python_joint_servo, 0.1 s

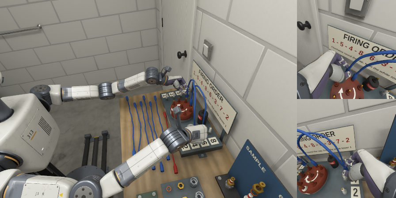R joints 81 13 -56 42 71 -47 47, 830 -46 982, 14 72 -68, 98 -19 0, 2, tips 15 35 124, 16 59 126, 7 45 63, -10 43 56, -22 42 51. L joints 72 14 -34 54 20 -62 84, 858 189 996, 55 -49 -68, -67 -74 0, 2, tips 15 -34 124, 16 -58 125, 7 -45 62, -10 -43 56, -22 -42 51. Torso joints 581. Base. Camera 630 -478 1580, 1 74 -67, 99 -10 -10
right.servo_j([1.411, 0.219, -0.980, 0.731, 1.247, -0.826, 0.822])
right.gripper.move(0.002)
right.move_thumb(0.015, 0.035, 0.124)
right.move_index(0.016, 0.059, 0.126)
right.move_middle(0.007, 0.045, 0.063)
right.move_ring(-0.010, 0.043, 0.056)
right.move_little(-0.022, 0.042, 0.051)
left.servo_j([1.254, 0.253, -0.596, 0.950, 0.345, -1.086, 1.475])
left.gripper.move(0.002)
left.move_thumb(0.015, -0.034, 0.124)
left.move_index(0.016, -0.058, 0.125)
left.move_middle(0.007, -0.045, 0.062)
left.move_ring(-0.010, -0.043, 0.056)
left.move_little(-0.022, -0.042, 0.051)
torso.move(0.581)
base.move(0.000, 0.000, 0.000)

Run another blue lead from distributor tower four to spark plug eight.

right.servo_j([1.411, 0.219, -0.981, 0.730, 1.245, -0.824, 0.822])
right.gripper.move(0.000)
right.move_thumb(0.019, 0.065, 0.110)
right.move_index(0.021, 0.030, 0.111)
right.move_ring(-0.011, 0.043, 0.056)
right.move_little(-0.022, 0.041, 0.051)
left.servo_j([1.253, 0.249, -0.600, 0.948, 0.334, -1.089, 1.487])
left.gripper.move(0.000)
left.move_thumb(0.018, -0.062, 0.111)
left.move_index(0.021, -0.030, 0.111)
left.move_little(-0.021, -0.042, 0.051)
